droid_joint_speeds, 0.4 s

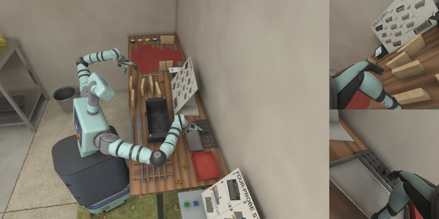R joints 86 73 -59 94 85 -91 91, 660 -319 892, 2 -1 -100, 94 -35 3, 81, tips 13 -25 95, 18 102 96, 3 103 97. L joints 118 110 -72 118 123 -92 66, 488 353 1052, 0 0 -100, -100 0 0, 81, tips 13 10 103, 18 -89 104, 3 -90 105. Torso joints 124. Base. Camera 83 -995 2026, 33 62 -72, 88 -47 0

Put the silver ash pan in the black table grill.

[-0.07, -0.02, -0.01, 0.00, -0.08, 0.07, 0.01, 0.00, 0.000, 0.008, 0.004, -0.001, -0.004, 0.003, 0.000, 0.000, 0.000, 0.00, 0.00, 0.00, 0.00, 0.00, 0.00, 0.00, 0.00, 0.000, 0.000, 0.000, 0.000, 0.000, 0.000, 0.000, 0.000, 0.000, 0.000, 0.000, 0.000, 0.000]
